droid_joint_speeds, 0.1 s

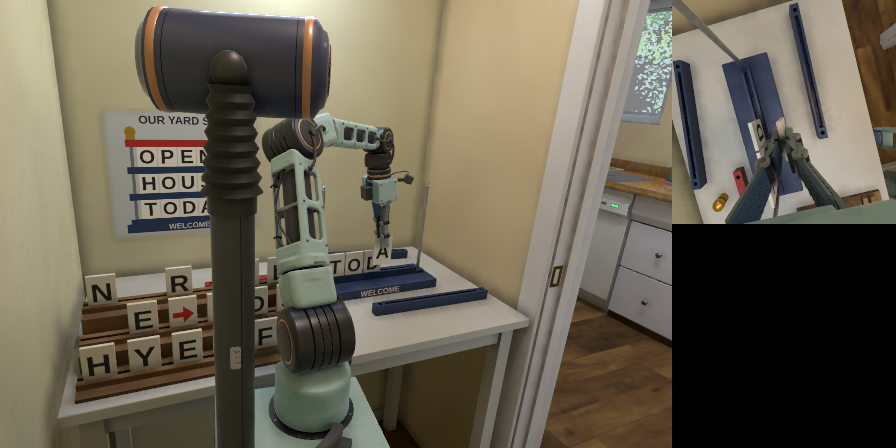R joints -10 33 -61 81 24 75 -148, 481 -296 174, 1 -15 -99, -99 -14 2, 7. Torso joints 222. Base. Camera -584 154 572, 92 -27 -30, -26 -96 6

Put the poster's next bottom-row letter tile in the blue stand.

[0.61, 0.42, 0.28, -0.65, 0.22, 0.15, -0.09, 1.00, 0.000, 0.000, 0.000, 0.00]
